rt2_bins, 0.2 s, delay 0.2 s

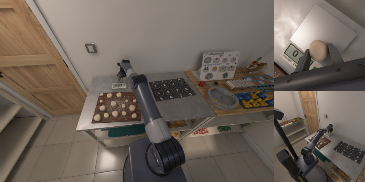R 794 178 64, 25 29 -92, 75 -66 0, 45. Base. Head -10 48. Camera 20 140 707, 66 -12 -74, -18 -98 0

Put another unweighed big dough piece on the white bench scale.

0 128 128 125 128 128 128 155 128 128 128 128 128
